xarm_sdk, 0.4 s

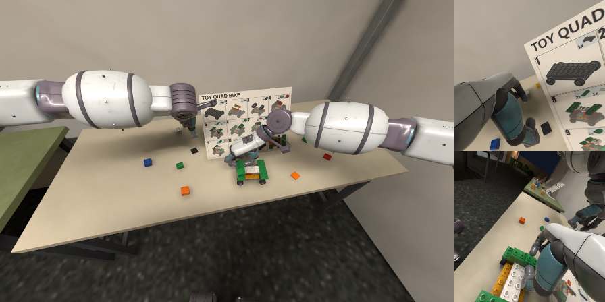R 588 -7 64, -6 6 -100, -15 99 7, 13, tips 24 34 133, 26 80 135, 9 56 78. L 705 230 136, 1 0 -100, -81 -58 -1, 26, tips 24 -26 133, 25 -90 135, 9 -55 93. Base. Head 6 51. Camera 217 8 610, 63 7 -77, 11 -99 0
right.set_servo_cartesian([588.3, -6.7, 64.1, 176.1, -3.0, -171.1])
right.set_gripper_position(96)
right.move_thumb(24.0, 34.3, 133.2)
right.move_index(25.8, 80.5, 135.3)
right.move_middle(8.8, 55.7, 78.4)
left.set_servo_cartesian([704.6, 229.8, 135.8, -179.6, -0.6, -54.2])
left.set_gripper_position(187)
left.move_thumb(24.3, -25.9, 133.1)
left.move_index(25.0, -90.0, 134.8)
left.move_middle(8.9, -54.8, 92.6)
base.move(0.0, 0.0, 0.0)
head.move(6.3, 50.7)

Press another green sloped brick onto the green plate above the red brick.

right.set_servo_cartesian([589.0, -6.7, 59.5, 176.1, -3.0, -171.1])
right.set_gripper_position(0)
right.move_thumb(26.0, 46.3, 129.2)
right.move_index(28.8, 65.5, 127.3)
right.move_middle(8.8, 55.7, 78.3)
left.set_servo_cartesian([704.5, 230.0, 135.6, -179.6, -0.6, -54.2])
left.set_gripper_position(188)
left.move_thumb(24.4, -25.8, 133.1)
left.move_index(25.0, -89.6, 134.8)
left.move_middle(8.9, -55.0, 92.0)
